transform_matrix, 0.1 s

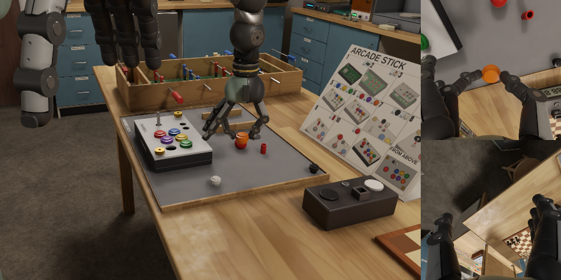R 493 -266 417, 0 0 -100, 0 100 0, 126, tips 0 -75 145, 23 74 147, 0 74 147, -23 74 147. L 539 306 114, 1 0 -100, 98 21 1, 27, tips 0 23 145, 23 -89 139, 0 -21 146, -23 -87 141. Base. Camera 655 -545 507, -20 88 -44, 97 23 2
right matrix: -1.000 0.000 -0.002 0.493 0.000 1.000 0.000 -0.266 0.002 0.000 -1.000 0.417; gripper: 0.126; thumb: 0.000 -0.075 0.145; index: 0.023 0.074 0.147; middle: 0.000 0.074 0.147; ring: -0.023 0.074 0.147
left matrix: -0.208 0.978 0.011 0.539 0.978 0.208 0.003 0.306 0.001 0.012 -1.000 0.114; gripper: 0.027; thumb: 0.000 0.023 0.145; index: 0.023 -0.089 0.139; middle: 0.000 -0.021 0.146; ring: -0.023 -0.087 0.141
base: 0.000 0.000 0.000

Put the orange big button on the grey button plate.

right matrix: -1.000 0.000 -0.001 0.493 0.000 1.000 -0.001 -0.265 0.001 -0.001 -1.000 0.417
left matrix: -0.096 0.995 0.002 0.484 0.995 0.096 0.000 0.302 -0.001 0.002 -1.000 0.114; gripper: 0.012; thumb: 0.000 0.011 0.141; index: 0.023 -0.082 0.143; middle: 0.000 -0.004 0.140; ring: -0.023 -0.089 0.140
